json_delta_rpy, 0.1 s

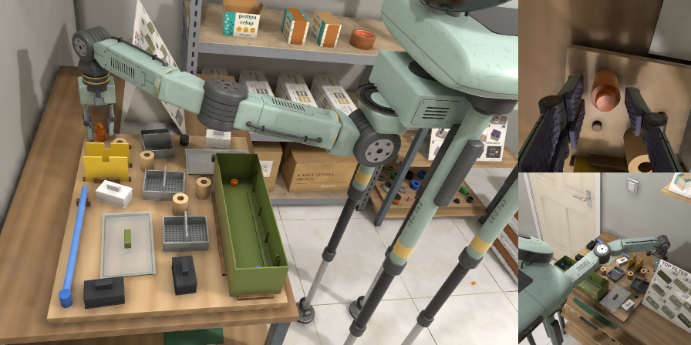R 864 -259 62, 0 0 -100, -99 -16 0, 40. Base. Camera 730 754 779, -24 -74 -63, -97 18 16

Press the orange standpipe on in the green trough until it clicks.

{}
